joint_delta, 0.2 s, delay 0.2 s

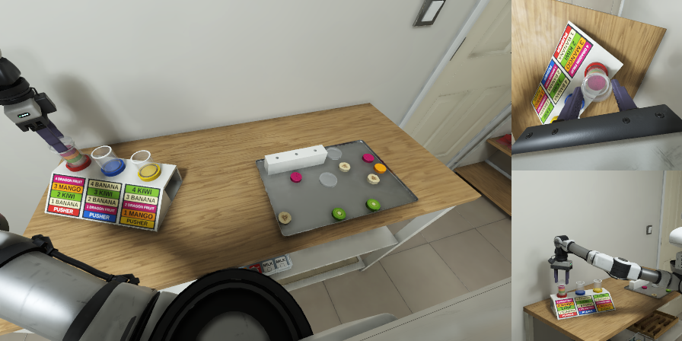R joints -64 105 83 57 81 103 72, 766 368 164, 1 0 -100, 91 41 1, 53. Torso joints 568. Base. Head -15 49. Camera 245 -21 506, 63 -17 -75, -26 -97 0

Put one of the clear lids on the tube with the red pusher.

R495494502511502493496496
